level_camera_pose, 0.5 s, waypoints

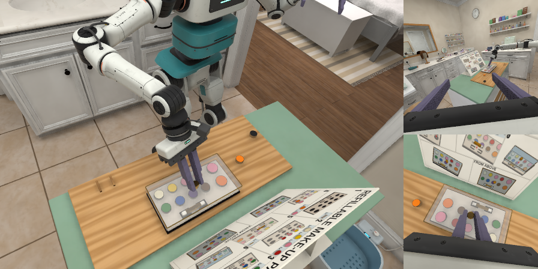R 45 630 347, 31 90 -30, -70 0 -72, 21. L 492 367 976, -28 19 -94, -96 2 29, 128. Base. Camera 706, 8 76 64, 99 -10 0
R511658337531590470430500428021 L623592494472519406404502529128 B500500500

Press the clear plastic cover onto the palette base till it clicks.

R512661337531590470430500428000
